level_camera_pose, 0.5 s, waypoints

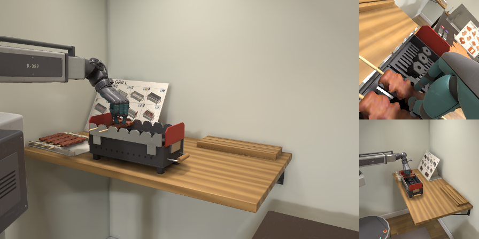R -220 278 1283, 5 100 -3, 89 -5 -46, 2, tips 15 33 122, 16 62 122, 6 36 87, -9 32 78, -18 33 70. Base. Camera 427, 1 20 98, 100 -3 0
R445569571505600497589495454002t500500500i500500500m500500500r500500500l500500500 B500500500

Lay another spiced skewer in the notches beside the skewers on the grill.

R444566571505600497589495454000t501501500m500501500r500500499
